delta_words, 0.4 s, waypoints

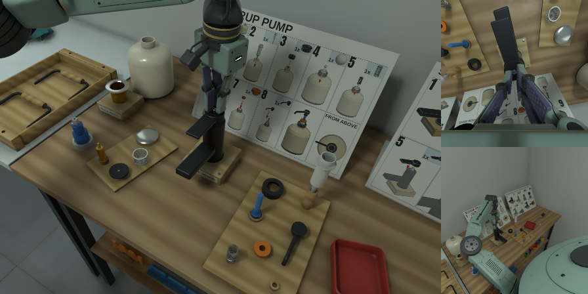R 15 406 502, 0 100 0, -71 0 70, 8. Camera 589, 4 73 68, 100 -5 0

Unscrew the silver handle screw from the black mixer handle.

R left 5 up 1 away 1 ccw 54 close 8
